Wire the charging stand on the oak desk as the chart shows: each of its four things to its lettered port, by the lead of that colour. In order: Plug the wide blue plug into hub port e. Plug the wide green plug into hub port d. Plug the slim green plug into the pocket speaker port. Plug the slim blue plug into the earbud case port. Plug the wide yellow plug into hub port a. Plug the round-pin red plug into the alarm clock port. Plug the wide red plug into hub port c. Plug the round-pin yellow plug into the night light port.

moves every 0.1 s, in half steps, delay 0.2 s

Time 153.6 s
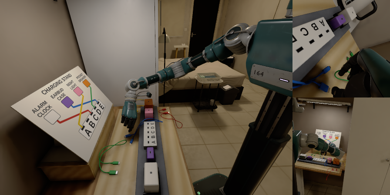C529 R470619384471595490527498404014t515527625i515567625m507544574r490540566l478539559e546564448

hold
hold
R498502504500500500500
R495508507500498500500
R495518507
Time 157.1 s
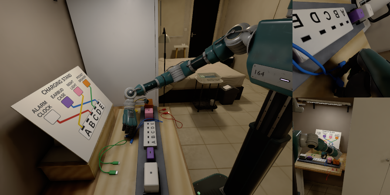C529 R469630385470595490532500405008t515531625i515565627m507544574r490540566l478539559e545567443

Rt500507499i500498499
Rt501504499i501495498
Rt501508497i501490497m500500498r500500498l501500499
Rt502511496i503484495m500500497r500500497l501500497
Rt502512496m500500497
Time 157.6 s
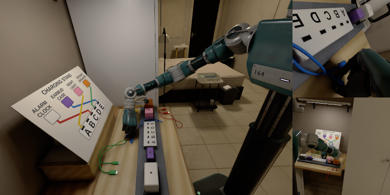C529 R469630385470595490532500405004t514534625i515562626m507544574r490540566l479539559e545567444

Rm500500497r500500497l501500497
Rm500500497r500500497
Rm500500497l500500498
Rm500500497r500500497l500500498
hold
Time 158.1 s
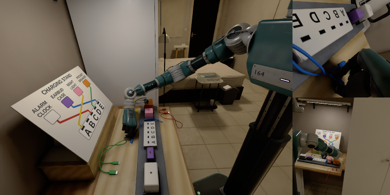C529 R469630385471595489532499405003t515534624i516560626m507544568r490540560l479539554e545567443

R503506503t501510497i501488496m500500497r500501497l500501498
R503504503t501509498i501489497m500500497
R500502500501494502500t501508498m500500497
R496502498500484506500t501506499i501492498m500501498r499501499l500501499
R493504498496472514500t501506498r499502499l500501500
R490504498492466521500r500501500
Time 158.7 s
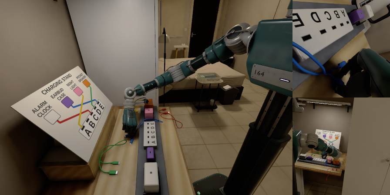C529 R469630385470595488536499407004t515534625i515560626m507544564r490541557l479541552e544567443

R490506498487466528500m500500501
R490508498481468533500
R493508501477472534500
R496510501474478534500
R496510501480486526500
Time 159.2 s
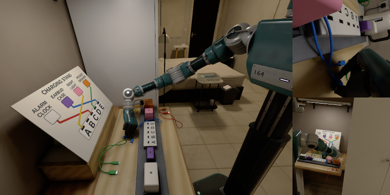C529 R466630384455583466561500420004t515534624i515560626m507545565r490542557l478541552e545569441

R499510498489492515500
R500510497
hold
hold
Rt500510497i502488496r500500501
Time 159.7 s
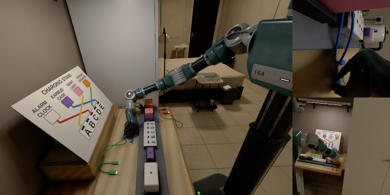C529 R465630384449573454566500425004t515534624i515560626m507545565r490542557l478541552e547572440

R500504497t501515495i503483493r499500500
R502480499t501516495m500500499r499501499
R502450499503502497500i503483494l500500499
R497420484505502490500t501514496i502486495m500500498r500501498
R492406473506504479500t501509498i501491498
R490408474494520463500t501508498i501492498
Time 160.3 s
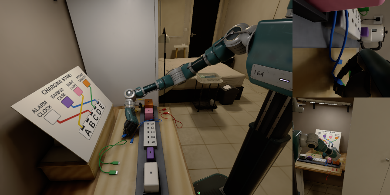C529 R464624384450574456566500425003t514534624i516559625m507545564r490543557l478541552e546569443

R497420487482540452500m499500501r500500501e494490502
R507438505472554450500
R516450515467560454500l501500501
R519462521466566461500t502510497i502489496l501500500
R520470520464568465500t502512497i502488496m500500499r500500499
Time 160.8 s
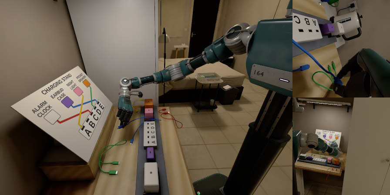C529 R464605381465584457537470412004t514533625i516560626m506545564r490543557l478541551e548566448

R521478521462568469500t502514496i502486495
R521482521462568472500t502515495i502485495
R524486521463570476500t502517494i503484494l500501500
R527490519463568479500
R527494516464564484500
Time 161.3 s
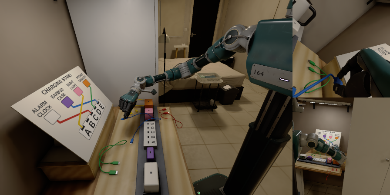C529 R469598386462579452473441424003t514534624i516559626m506545563r490543556l479541551e568567462

R525496516466562485500t502516495
R525496513467560487500
R526498512467558487500e527486519
R528500510465560488500
R531502510465566488500
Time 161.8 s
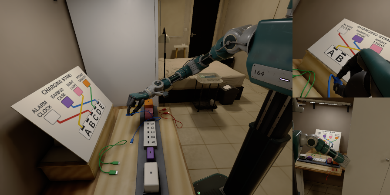C529 R475597390447571453433431472003t514534624i516559626m506545563r490543556l478542551e580564470

R536504511464570489500
R539506508463572488500e555584438
R541508507461574489500e556596416
R541508504462574491500e552598396
R542510503462574491500e549596377
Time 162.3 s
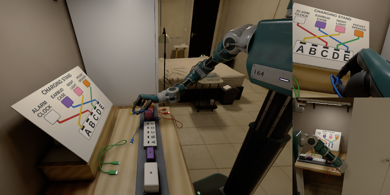C529 R482598394431564467428441537003t514534624i516559626m506545563r490543556l478542551e592579459

R541510501462574491500e540584364
R543514500465574491500e529570357
R541516498466570492500e516552364
R540522497469564492500e495532395
R533528498475556493500e476516436
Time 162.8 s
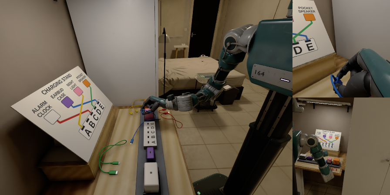C529 R493601396423563493466468588003t514534624i516559626m506545563r490543556l478542551e601599426

R521540497485536495500e473504476
R510548496492518497500e488502492
R504536499t502515496i502486495
R502514496500502500500t502510497i501490497
Rt502508498i501492498
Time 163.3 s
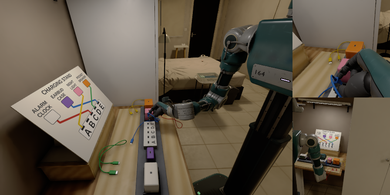C529 R498610397426567508497484599003t514534624i516559626m506545563r490543556l478542551e599601418

Rm500500501l500499501
Ri501491497
Rt501509498r500500501
hold
R502496499
